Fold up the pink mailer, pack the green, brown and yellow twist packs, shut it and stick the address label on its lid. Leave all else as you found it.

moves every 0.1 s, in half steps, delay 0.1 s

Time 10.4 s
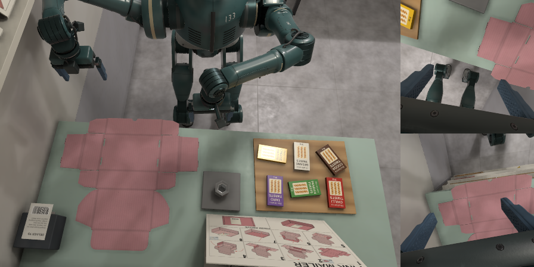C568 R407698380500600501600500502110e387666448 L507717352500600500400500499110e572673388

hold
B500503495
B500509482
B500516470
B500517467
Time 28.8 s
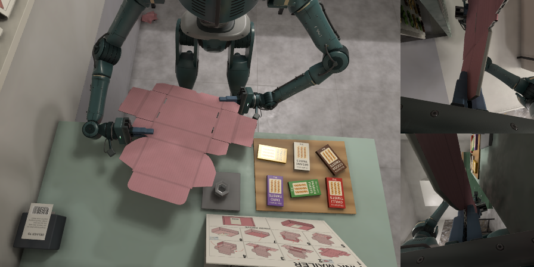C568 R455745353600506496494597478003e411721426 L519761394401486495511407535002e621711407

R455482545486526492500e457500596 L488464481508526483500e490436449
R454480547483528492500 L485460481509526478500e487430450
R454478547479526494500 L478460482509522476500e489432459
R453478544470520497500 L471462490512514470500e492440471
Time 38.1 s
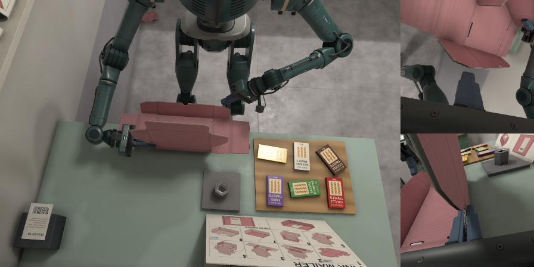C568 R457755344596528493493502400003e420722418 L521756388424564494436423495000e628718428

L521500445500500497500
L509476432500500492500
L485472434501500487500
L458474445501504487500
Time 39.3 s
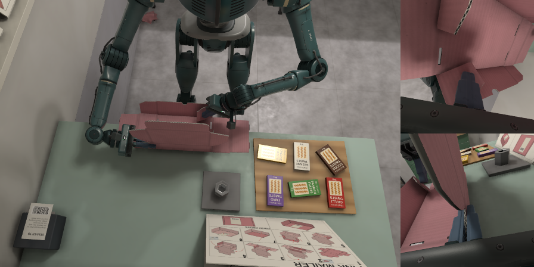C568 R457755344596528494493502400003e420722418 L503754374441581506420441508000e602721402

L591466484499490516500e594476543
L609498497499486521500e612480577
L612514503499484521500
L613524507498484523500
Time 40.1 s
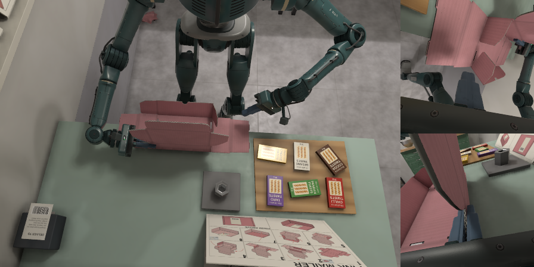C568 R457755344596528494493502400003e420722418 L543750373422563492437422496000e637707431

L558584488498482526500
L531560490501488517500
L510524495499494507500
hold
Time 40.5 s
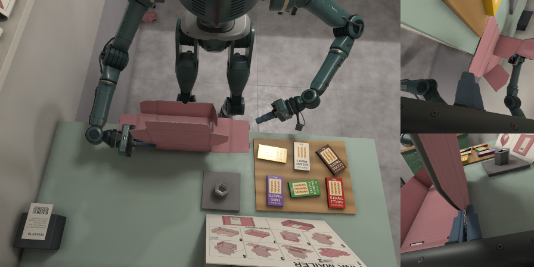C568 R457755344596528494493502400003e420722418 L556764371415549482452413490000e638711441

hold
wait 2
L499500499
hold
hold
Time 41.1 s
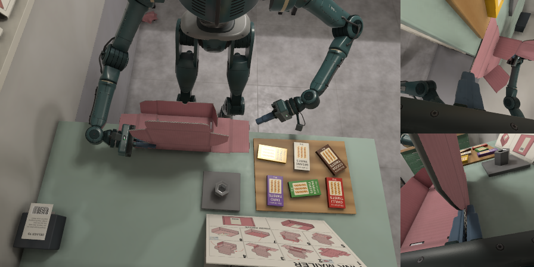C568 R457755344596528494493502400003e420722418 L556765371414548481453412490000e638711442

L490528499
L479552502501498499500
L462548503
L448528500500498500500
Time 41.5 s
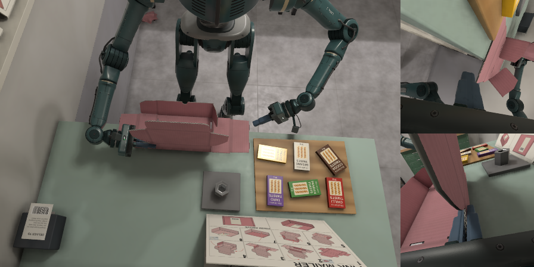C568 R457755344596528494493502400003e420722418 L553771371415549481453413489000e636715442

L438506497
L439490498501498499510
L463470499508496497509
L480454501520490499520e519466474
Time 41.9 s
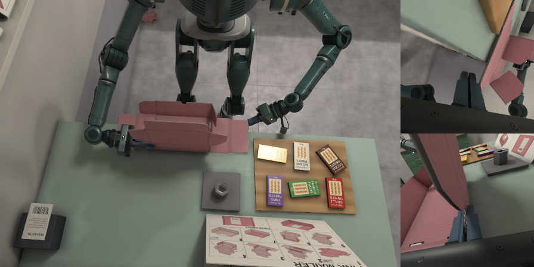C568 R456755343596528493492501400003e419722418 L542772371416550480452413488006e631719439

L486450503533480506500
L485450508543472513523
L476450511549466518500
L465448511549464521522
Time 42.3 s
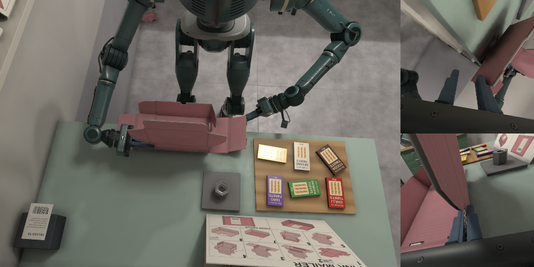C568 R456755343596528492492501400003e419722418 L540761373416550479460417460034e636712436

L454450512545468522500
L447456513539472520522
L440462512526480513500
L434468512513488509529
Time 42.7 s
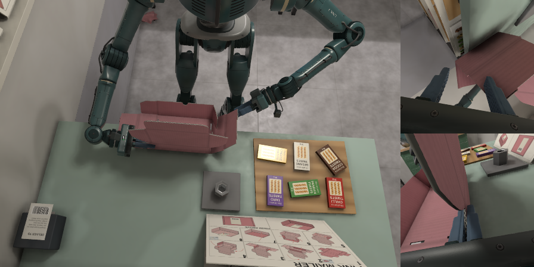C568 R457755343596528493492501400003e419722419 L531752375415545474484430431064e637710434

L421480517512482517500
L414488519514474524500
L425496513508474518500
L448502500499480504500
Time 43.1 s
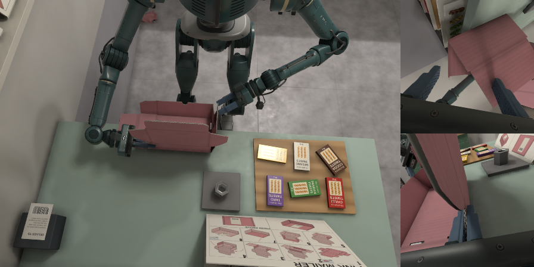C568 R457755344596528493493501400003e419722418 L514747379414537465503435424089e628722434

L461502491490486490500
L466502487485492481489
L467506486485498469500
L468512484487504458472
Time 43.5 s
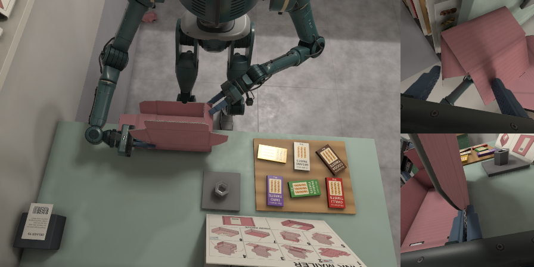C568 R457755344596528494493501400003e420722418 L506747377420540455504429430084e613736443

L473520488504510449500
L479526494522512441483
L487532499532514434500e424484382
L496538502531516431500e418472383
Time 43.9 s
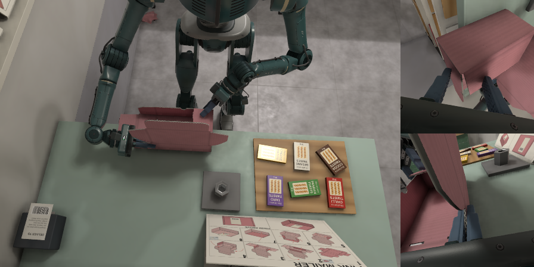C568 R457755344596528493493501400003e420722418 L501751375438570463473438426053e600740430

L509542503526526425500
L523542502520536423506
L532534497506540432500
L538528492494542445519
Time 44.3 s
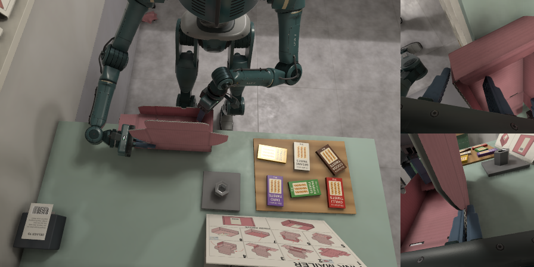C568 R457755344596528493493501400003e419722418 L504759375479597485434474429060e584733408

L535524478482548458500
L525520458473552467500
L512512446471554476492
L502504439472554483480e517462470
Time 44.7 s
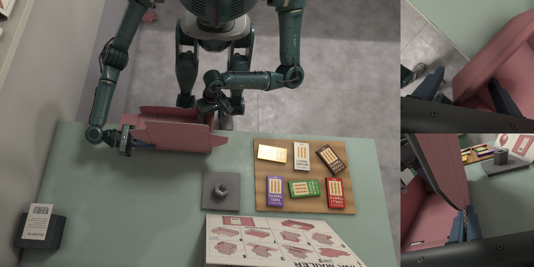C568 R457755344596528493492501400003e419723419 L510763370500596473409489461075e582726399

L495500435478550488500e514464470
L490500431481544491477e508468474
L485504434487538488500
L484506441488532486500
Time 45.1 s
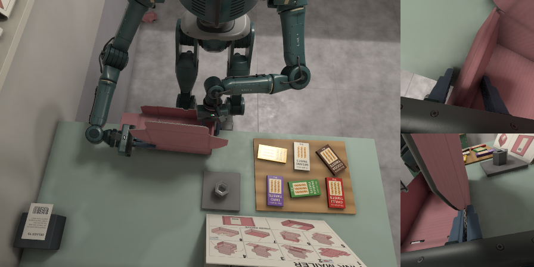C568 R457755343596528492491502400003e419723419 L509764356496591459400495497042e584719393

L489506468494518489500
L500502492497506494460
L506498500500500497500
L507498498500500494500
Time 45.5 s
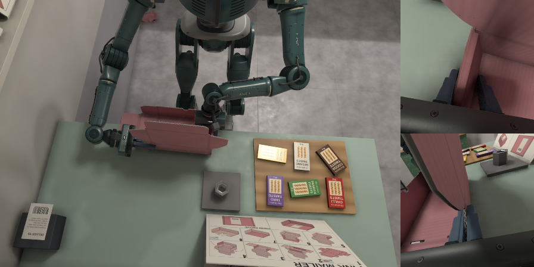C568 R457755343596528492491502400003e419723419 L508764351497590456400501509030e582716391

L506502497
L501504499500498492500
hold
hold
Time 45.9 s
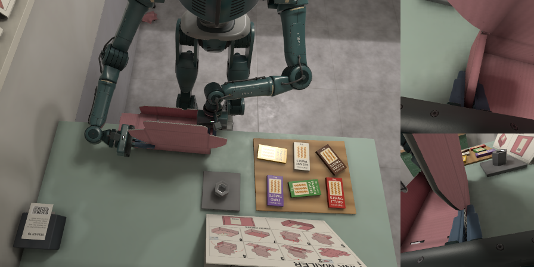C568 R456755343596528492491501400003e419722419 L509764351498590456401503510009e584715391

hold
R527508503 L516502501
R547506503 L535502503
R559506501 L548502501
R558504499 L550502502
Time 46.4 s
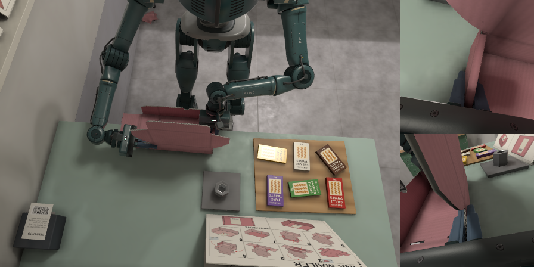C568 R460755343596528492492502400003e420724419 L513764351498590456401503510009e588715392

R557502501 L547502505e533490503
R552502500500498503518 L543502504
R537502499 L527502503
L509502503
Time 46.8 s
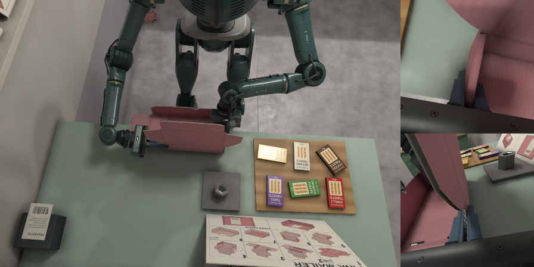C568 R470755343596528493492502400005e423727420 L523764352499590456400503509009e597714394

hold
R496500502500500500503
R452496505494498500500
R401494509489494503500
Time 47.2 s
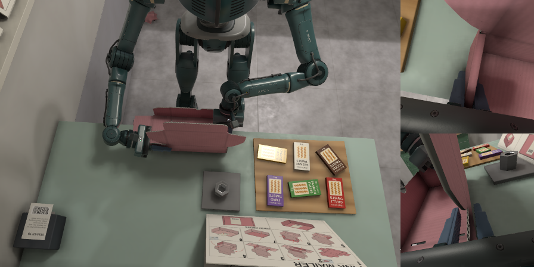C568 R472756343595529493493502400024e424727420 L524764352499590456400503508009e598714394

R374492506485494505500
R383496503480492506477 L500504503
R422500493462484511500
R464504486443474518500
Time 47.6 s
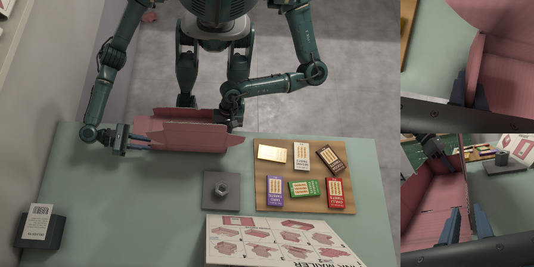C568 R449754344595531494497491400023e417720417 L524764352499590456400503508009e598714394

R491508483431470521500
R496510480430470522500
R499512480431472521500
R505510480430472520500e496498502
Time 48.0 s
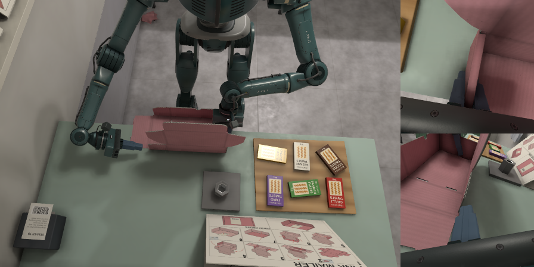C568 R444756341591541496520449416000e418715411 L524764352499590456400503508009e598714394

R521516484429470521500
R536520487429470521500
R555524494431472521500
R559522501436474519500
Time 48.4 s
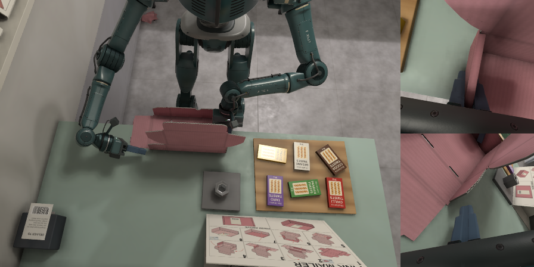C568 R448759337586551492543420459000e418717414 L524764352499590456400503508009e598714394

R540512504459482511500
hold
R501500499497500500500
hold
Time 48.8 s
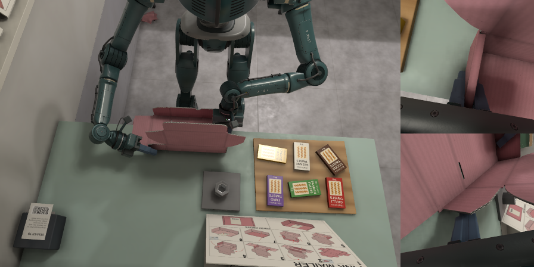C568 R457762338583555486554416491000e418722419 L524764352499590456400503508009e598714394

hold
R497498527490508502500
R498494555480514506500
R512496569474520511500
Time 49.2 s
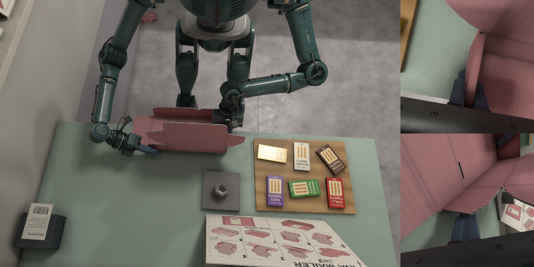C568 R457762339582555483554416492000e417724423 L524764352499590456400503508009e598714394

R533496561471520514500e465520617
R555498546474512525500
R568500530479502538500
R572500504485498546500
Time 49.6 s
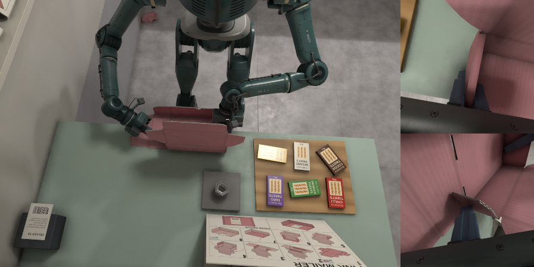C568 R463761352571559462564423501000e409728446 L524764352499590456400503509009e598714394

R570502483488498549500
R561500455482504543500
R546496442479506532500
R515464478492504509500
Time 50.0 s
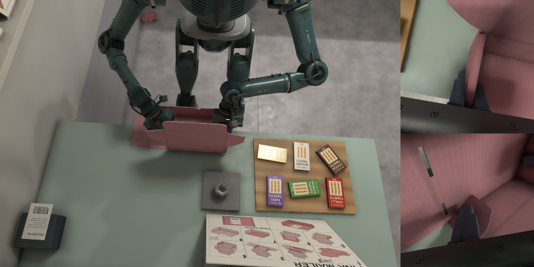C568 R477761349549574453585449509000e413730439 L524764352499590456400503509009e598714394

R485424527511500488500
R466414572523498478500
R462426593527498474500
R461454609530496471500
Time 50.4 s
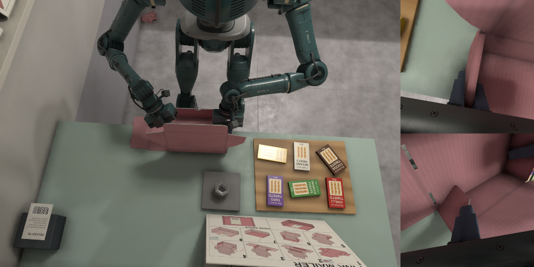C568 R476748352550574455584446506000e410727438 L524764352500590456400503507009e598714394

R459476618531496469500e444464593
R458488622533496471500
R458496619533496471500
R464530592525496476500
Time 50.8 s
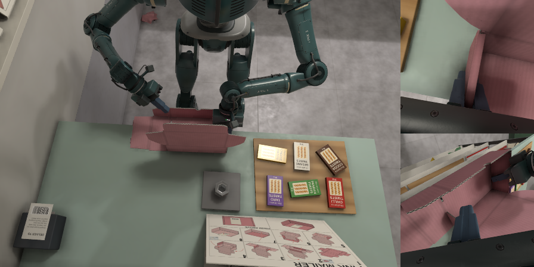C568 R468741376566570472571430493000e398719456 L524764352500590456400503507009e598714394

R471568558515496484500
R484590520508498491500
R493586493
R486554462501500501500
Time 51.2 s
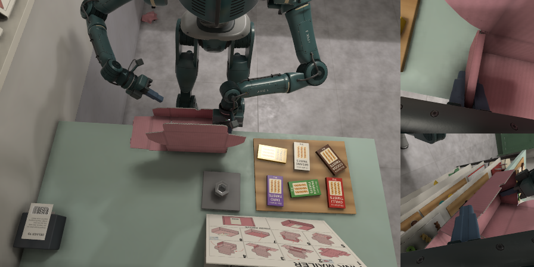C568 R462753389575564482562423485000e396717470 L524764352500590456400503507009e597714394

R478516439503500506500
R492496427502500510500
R514492426502500513500
R539494438503494514500
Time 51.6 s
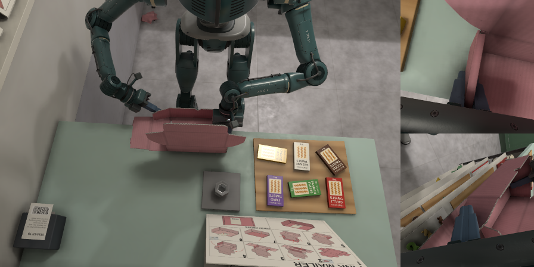C568 R460759378573567483565425484000e400722459 L524764352500590456400503507009e597714394

R556494454503486514500
R570498480503482517500
R575500504501482520500
R568502533501484517500
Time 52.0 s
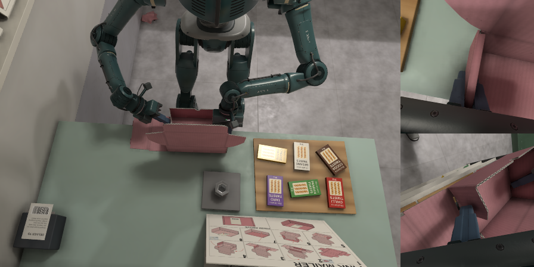C568 R470758369566575491574434489000e406725442 L524764352500590456400503507009e597714394

R553500549502490513500
R515464528
R476424494
R433422484498502493500
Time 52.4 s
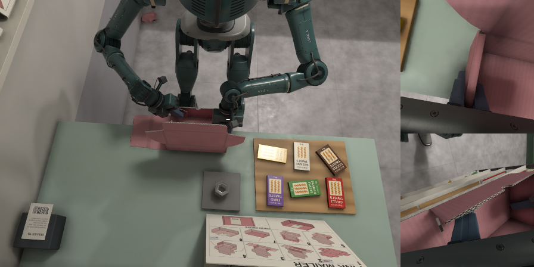C568 R481756375559581497581441494000e408726439 L524764352499590456400503509009e598714394

R408450496498508487500e453468544
R393486512496512480500e452472581
R389510522494514478500e455472598
R388522527494516478500e465474602
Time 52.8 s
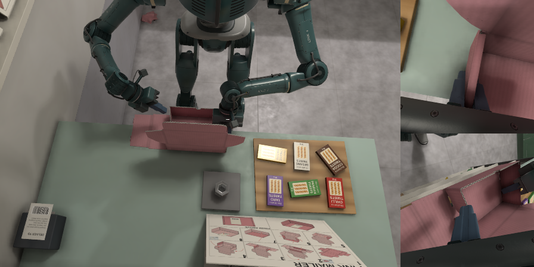C568 R463745374565576492575435491000e400719446 L524764352499590456400503509009e598714394

R388526527495518476500
R392534522495518476500
R399546518495518476500
R415568509495518473500
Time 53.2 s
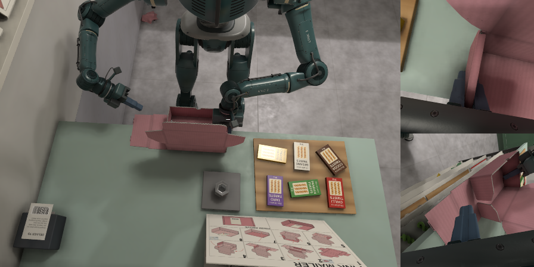C568 R440750379575563480561422486000e395715465 L524764352499590456400503509009e598714394

R436586498495518473500
R466566496497512483500
R491528497
R501506499500502500500
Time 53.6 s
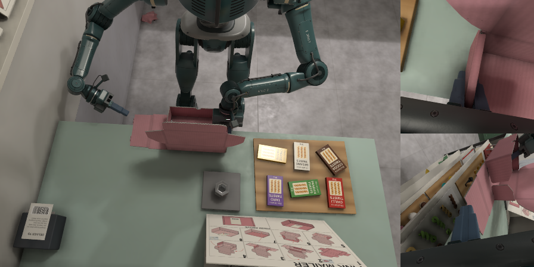C568 R426764380582548469545412483000e400722468 L524764352499590456400503509009e598714394

hold
R501504499
R507524498
R515550495
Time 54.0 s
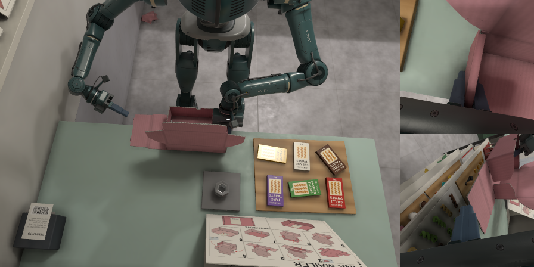C568 R426765380582548468545412482000e401722468 L524764352499590456400503509009e598714394

R529550492
R546532488
R559508487
R559490487
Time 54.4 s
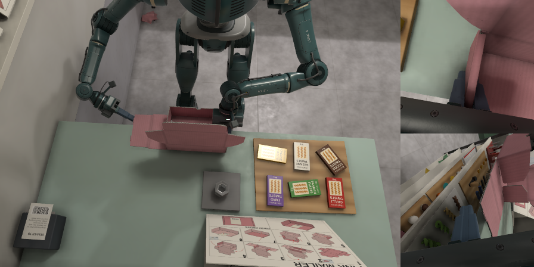C568 R432773379582548468545412482000e405727466 L524764352499590456400503509009e598714394

R538468492501500501500
R521450495503500503500
R516438482503500506500
R514434467503500508512
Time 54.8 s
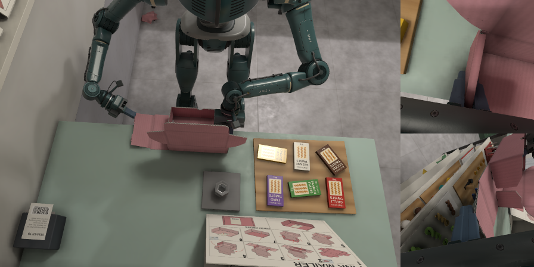C568 R439767377581550468546413482000e404726467 L525764352499590456400503508009e599713394

R515436454505500510500
R522440450503500508523
R531444452503498508500
R535448456503498511517
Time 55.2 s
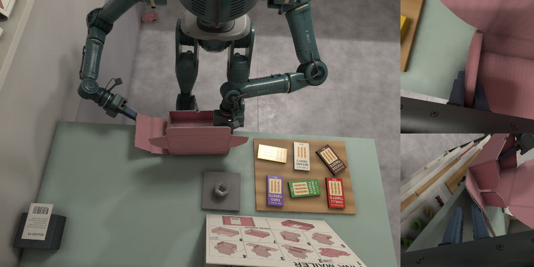C568 R442754369577556470552417480020e400722460 L525764352501590456400504506009e597714394

R540454463502498513500
R548462471501496514517
R557472474502494515500
R561482475502494515518
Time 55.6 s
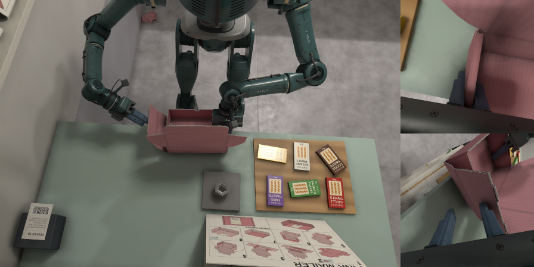C568 R450745361572563473560423480046e400720450 L524764352500590456400504507009e597714394

R553492481499494516500
R541500486495494517519
R532508489494492521500
R529514489492492523500
